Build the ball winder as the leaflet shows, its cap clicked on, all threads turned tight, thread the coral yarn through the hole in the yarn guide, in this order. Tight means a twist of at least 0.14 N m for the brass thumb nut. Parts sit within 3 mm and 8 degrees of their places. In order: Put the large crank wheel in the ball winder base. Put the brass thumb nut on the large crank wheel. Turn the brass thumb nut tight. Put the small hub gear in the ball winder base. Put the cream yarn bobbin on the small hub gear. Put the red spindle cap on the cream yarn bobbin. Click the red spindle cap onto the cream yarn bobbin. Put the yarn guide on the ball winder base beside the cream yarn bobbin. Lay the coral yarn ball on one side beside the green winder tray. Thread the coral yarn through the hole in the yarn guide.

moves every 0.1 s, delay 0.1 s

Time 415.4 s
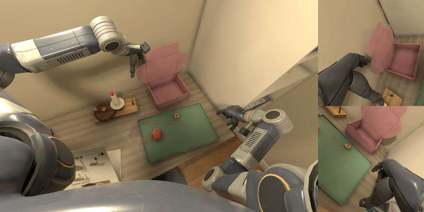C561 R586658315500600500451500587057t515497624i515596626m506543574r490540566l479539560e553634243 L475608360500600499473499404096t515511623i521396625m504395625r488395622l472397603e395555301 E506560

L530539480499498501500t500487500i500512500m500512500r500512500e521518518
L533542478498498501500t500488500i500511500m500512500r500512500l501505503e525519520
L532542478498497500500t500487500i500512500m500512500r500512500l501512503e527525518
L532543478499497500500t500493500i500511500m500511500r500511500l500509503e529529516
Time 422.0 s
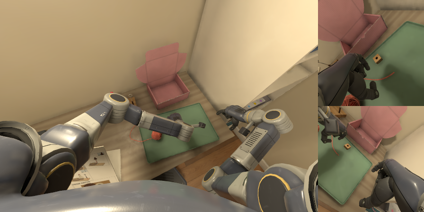C561 R586658315500600500451500587057t515497624i515596626m506543574r490540566l479539560e552634243 L525686320500600500517500402017t517475606i517429608m506457574r490460566l479461560e457607305 E506560

Li501505500
Lt499502500i500501500
Lt500499498i502508497m500500498r500500498l500500498
Lt500499500i500501500m500499500r500499500l500500499
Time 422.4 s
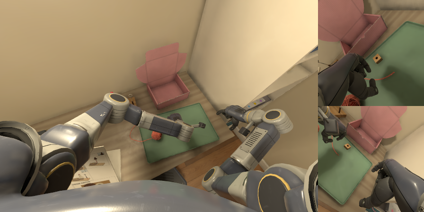C561 R586658315500600500451500587057t515497624i515596626m506543574r490540566l479539560e552634243 L525686320500600500517500401009t517471607i518436608m507457574r490460566l479461560e457607305 E506560

Lt501495498i501505498m500499500r500500499
L500501500500505500500t500499501i499497502m500500501r500500501l500500501
L500504501500513500500
L500510502500515500500t500501501
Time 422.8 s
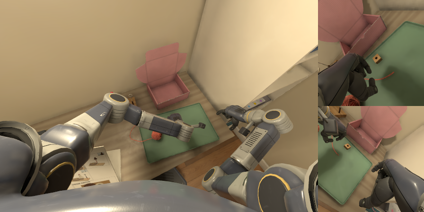C561 R586658315500600500451500587057t515497624i515596626m506543574r490540566l479539560e552634243 L525686320500600500514500401005t518468605i519440606m507456574r490460565l478461559e457607305 E506560

L499519501500512500500i500499500
L499525500500508499500e501504496
L499526499e506505494
L500522499e507507493
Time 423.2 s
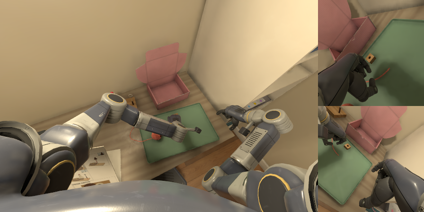C561 R586658315500600500451500587057t515497624i515596626m506543574r490540566l479539560e552634243 L526695321500600500496500400007t518469606i518437608m507457574r490460566l478461560e455608305 E506560

L499516499
L499509499
hold
hold
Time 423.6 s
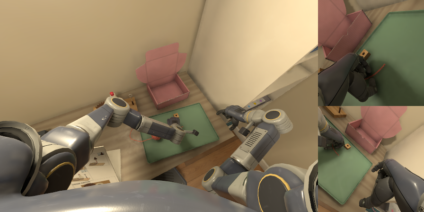C561 R586658315500600500451500587057t515497624i515596626m506543574r490540566l479539560e552634243 L525702321500600500495500400007t518469606i518438607m507457574r490460566l478461560e457610303 E506560

hold
Lt500496500i500503501
Lt500495500i500504501
hold
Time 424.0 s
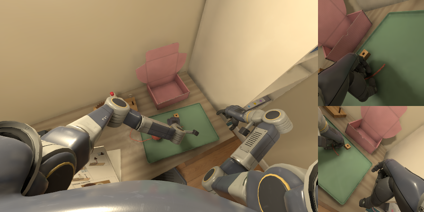C561 R586658315500600500451500587057t515497624i515596626m506543574r490540566l479539560e552634243 L526702321500600500495500400005t518467606i518438607m507457574r490460566l478461560e457610303 E506560

Li501505500
Lt500499500i501505500
Lt500499500
Lt500498500i500505500
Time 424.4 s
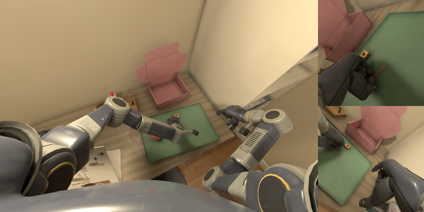C561 R586658315500600500451500587057t515497624i515596626m506543574r490540566l479539560e552634243 L526702321500600500495500400000t518464606i519442608m507457574r490460566l478461560e457610302 E506560

Lt500498500i500505500
Lt500498500
Lt500497500i501505500
Lt500496500
Lt500496500i501505499
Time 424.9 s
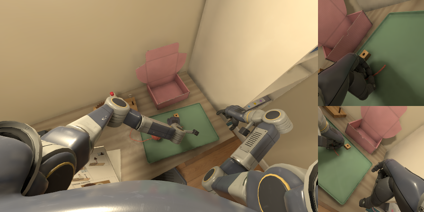C561 R586658315500600500451500587057t515497624i515596626m506543574r490540566l479539560e552634243 L526702322500600500495500400000t518461606i519446608m507457574r490460566l478461560e457610302 E506560

Lt500496500i500505499
Lt500495500
Lt500499499i500501499
L499502497t501496497i501504497m500500499r500500499l501500499
L499498497t500495497i501506497m500500497r500500497l501500497
L499492497
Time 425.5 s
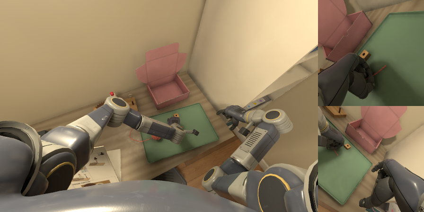C561 R586658315500600500451500587057t515497624i515596626m506543574r490540566l479539560e552634243 L526702321501600500495500400000t517459607i519446608m507457574r490460566l478461560e457610303 E506560

L499484500m500500497r500500497
L499478500t501495497m500500497r500500497l500500498
L500477499m500500497l500500498e496490509
L499480499m500500497r500500497l500500498
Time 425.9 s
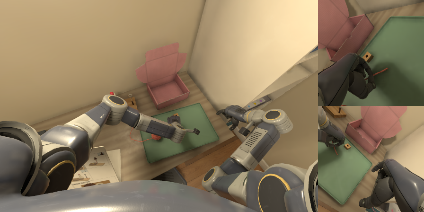C561 R586658315500600500451500587057t515497624i515596626m506543574r490540566l479539560e552634243 L526695321500600500495500400000t517459608i519447609m507457570r490460562l479461556e455608304 E506560

L499488500m500500497l501499498
Lm500500497r500499498l501499498
L499499499m500499498r500499498l500499498
Lm500499498
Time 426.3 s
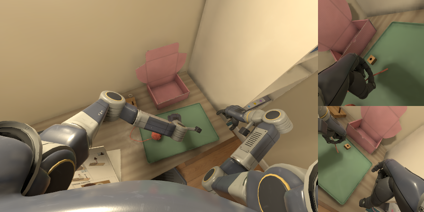C561 R586658315500600500451500587057t515497624i515596626m506543574r490540566l479539560e552634243 L526690321500600500495500400000t518459608i519447609m507456566r490460559l479460554e454606306 E506560

Rt500506500i500497500 L499497500r499499499l500499499
Rt500513500i500489500 L495487503501502501500
R497499500t500513500i500489500 L490475506501505501500r500498499
R486499502503497499500t500513500i500490500 L487464508500507500500e476479516
